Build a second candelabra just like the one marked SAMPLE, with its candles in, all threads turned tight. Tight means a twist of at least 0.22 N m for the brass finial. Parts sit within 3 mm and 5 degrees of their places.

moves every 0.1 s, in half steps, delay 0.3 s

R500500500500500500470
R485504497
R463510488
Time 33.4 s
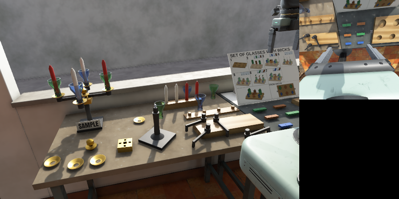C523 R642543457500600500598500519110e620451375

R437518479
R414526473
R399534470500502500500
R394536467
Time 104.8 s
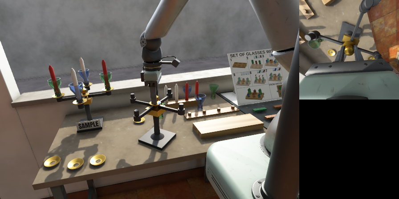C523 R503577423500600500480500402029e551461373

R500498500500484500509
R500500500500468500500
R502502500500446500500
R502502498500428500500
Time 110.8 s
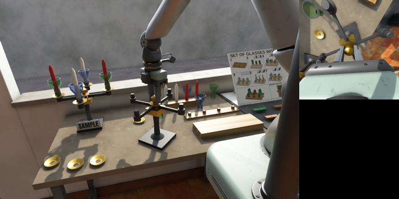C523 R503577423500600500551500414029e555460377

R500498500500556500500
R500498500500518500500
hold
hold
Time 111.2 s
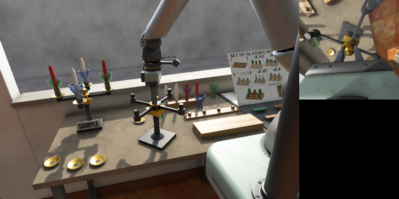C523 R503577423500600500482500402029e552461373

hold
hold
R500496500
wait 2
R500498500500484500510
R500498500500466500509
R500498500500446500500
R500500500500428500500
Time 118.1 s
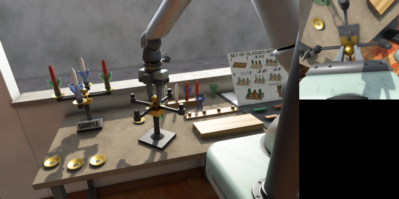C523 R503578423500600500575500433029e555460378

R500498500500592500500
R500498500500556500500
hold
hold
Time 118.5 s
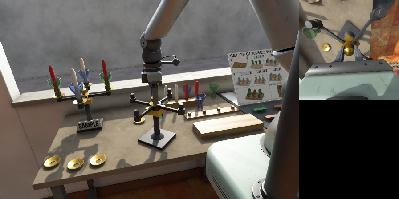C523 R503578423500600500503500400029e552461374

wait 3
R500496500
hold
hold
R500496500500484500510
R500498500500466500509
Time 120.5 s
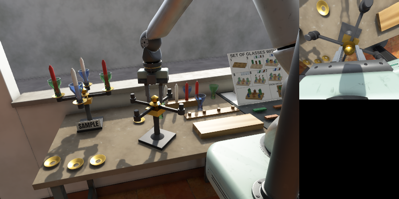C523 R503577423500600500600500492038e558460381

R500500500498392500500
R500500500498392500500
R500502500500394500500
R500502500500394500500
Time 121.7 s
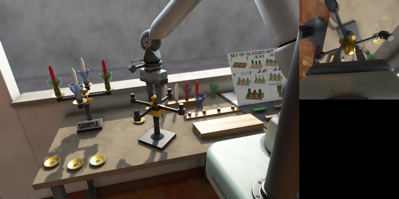C523 R503577423500600500428500569038e569463395

R500500500500392500500
R500500500500396500500
R500500500500416500500e522520533
R500500500500440500500
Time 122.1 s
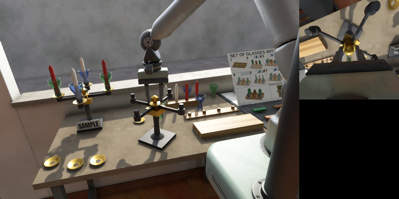C523 R503577423500600500400500494038e573466401

R500500500500468500500
R500500498500490500500
hold
hold
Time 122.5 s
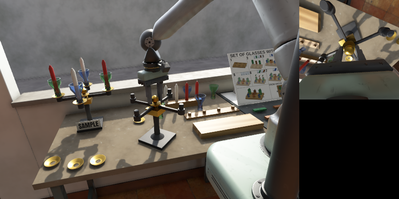C523 R503577423500600501419500441038e578470408

hold
hold
R500502500
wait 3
R500500500500514500484
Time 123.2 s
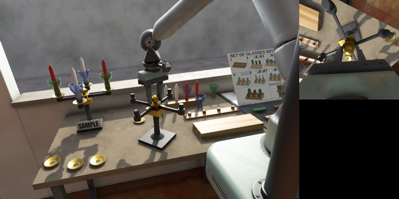C523 R503577423500600501420500440038e578470408

R500500500500534500500
R500500500500554500500
R500500500500572500500
R500500500500590500500
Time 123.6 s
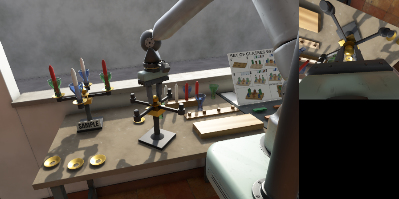C523 R503578423500600500415500447029e578470408

R500500500500602500500
R500500500500606500500
R500500502500606500500
R500500502502608500500
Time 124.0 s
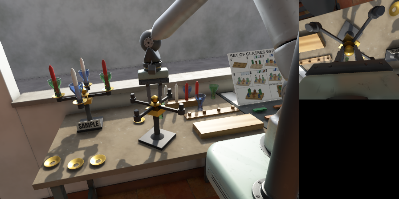C523 R503578423500600500400500503029e574467403

R502500502502608500500
R502500500500606500500
R502500500500608500500
R502500500500608498500
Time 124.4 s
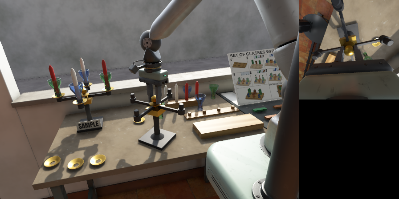C523 R502578423500600500434500575029e569464396

R502500500500608498500
R502500500500606498500
R502500500500606498500
R502498500500608498500
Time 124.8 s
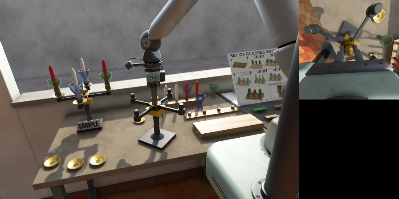C523 R502578423500600500510500599029e565462390

R502498498500608500500
R502498498500608500500
R502498498500606500500
R502498498500606500500
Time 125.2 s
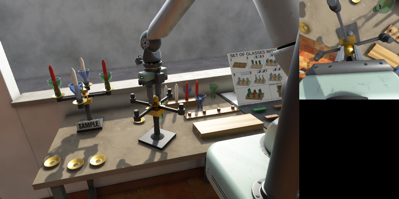C523 R503578423500600500580500561029e561461385

R502498498500604500500
R500498498500588500500
R500498498500572500500
R500498498500564500500
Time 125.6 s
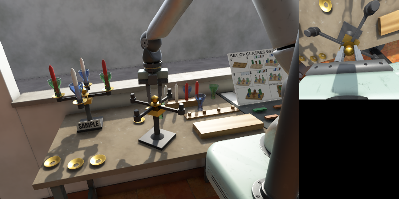C523 R503578423500600500599500484029e558461381

R500498498500562500500
R500498498500562500500
R500498498500562500500
R500498498500562500500
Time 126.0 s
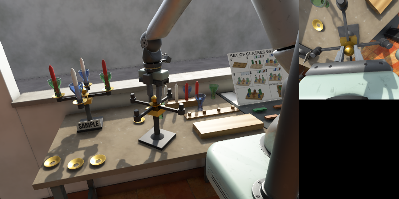C523 R503578423500600500575500434029e555460378

R500498498500564500500
R500498500500562500500
R502498500500558500500
R502498500500538500500
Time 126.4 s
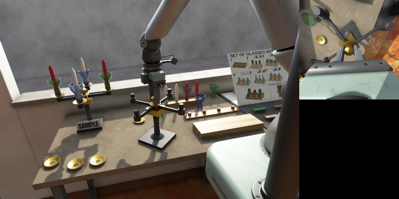C523 R503578423500600500537500407030e553461376

hold
hold
R500500500500500500490
hold
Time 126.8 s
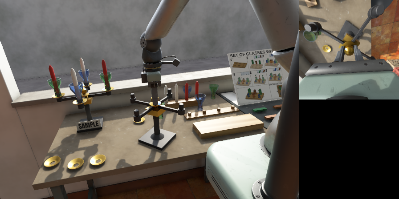C523 R503578423500600500505500400029e552461374

R500500500500502500500
R500500500500508500500
R500500500500516500500
R500500500500522500500
R500500500500524500500
R500500500500526500500
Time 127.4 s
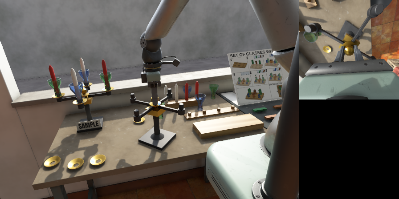C523 R503578423500600500502500400029e552461374

R500500500500526500500
hold
hold
R502500500500504500500
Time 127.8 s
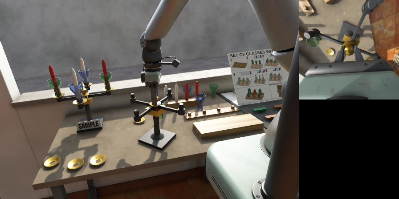C523 R503578423500600500486500401029e551461373

hold
R502500500500502500540
R502500500500502500540
R500498500500502500535
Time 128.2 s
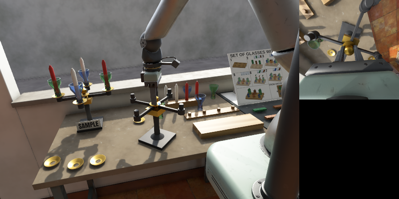C523 R503578423500600500482500402029e551461373

hold
hold
hold
R500496500
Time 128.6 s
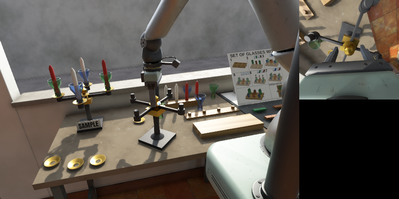C523 R503578423500600500481500402079e551461373

R500472500
R498442500
R491420498
R481418495500496498500
R462448491502492498500
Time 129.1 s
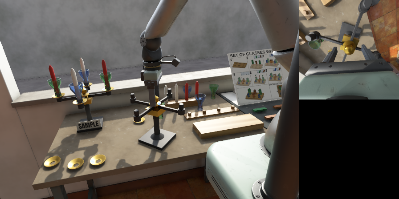C523 R503575423500600500480500402078e552460372

R443488486502488500500
R423528482502482498500
R417554479502476498500
R414568473502470500500
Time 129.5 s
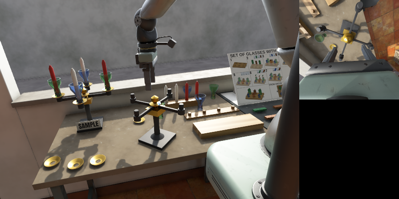C523 R498560422500600501483501401078e556457368

R417568470502466500500
R417566467500458498500
R416566465500450498500
R415562461500446500500
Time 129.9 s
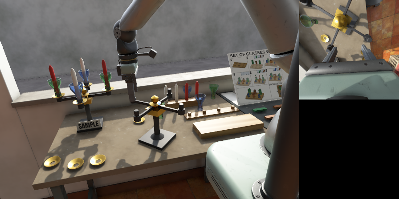C523 R481569417502600502501502400078e543464370

R415560457500442500500e445556512
R416558452500442500500e445560512
R416558452498446500500
R416558452498452500500
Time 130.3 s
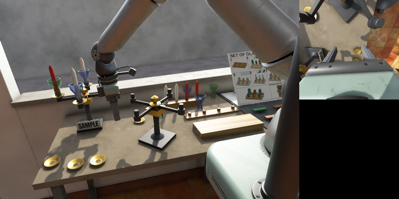C523 R462584409502600503537502407078e528476373

R419562456498456500500
R421562458496462503500
R425560459496470503500
R441550468496478503500
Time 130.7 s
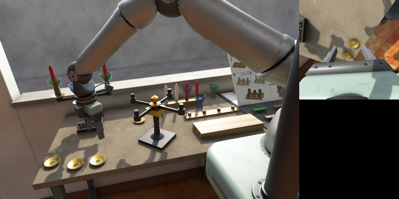C523 R444597398502600503571500430078e516491374

R461538479498486502500
R482520491
hold
hold
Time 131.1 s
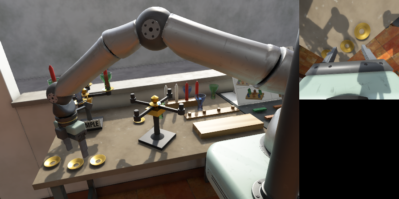C523 R428610389501600500586499449078e506508373

hold
R498518500
R498536500
R498542500
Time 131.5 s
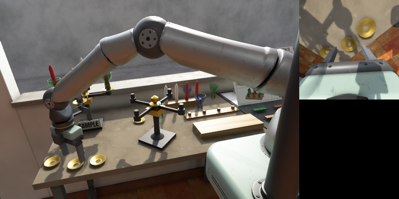C523 R426612388500600500587500451078e504512373

R498534502
R500520502
R500508500
R500500500
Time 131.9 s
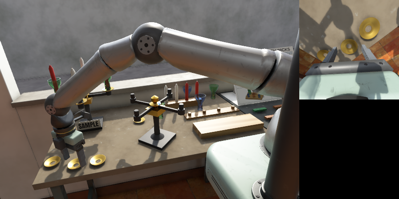C523 R425618388500600500587500451078e503516373

hold
R500500500500498500460
R500500500500498500460
R500500500500500500460
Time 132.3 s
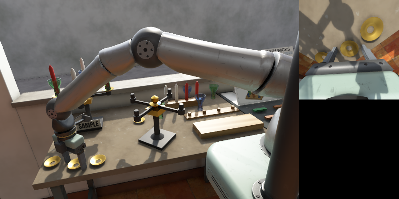C523 R425621388500600500587500451078e502518373

R500500500500500500490
R502494500500500500490
R511472502500500500490
R523446504
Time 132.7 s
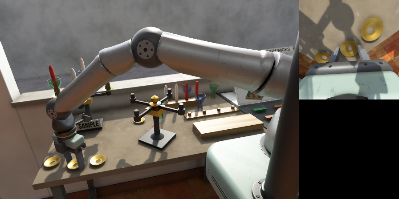C523 R425621388500600500587500451055e502518373

R550430507
R575424511
R586420513
R586420513
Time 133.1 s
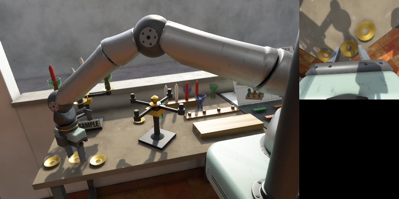C523 R429613389500600501587500451055e505511373

R579416512
R574410513
R571406511
R572406513
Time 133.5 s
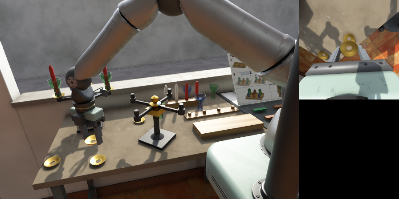C523 R447596392499600501587501452055e518488374

R578416514
R588430516
R595452517
R593478518
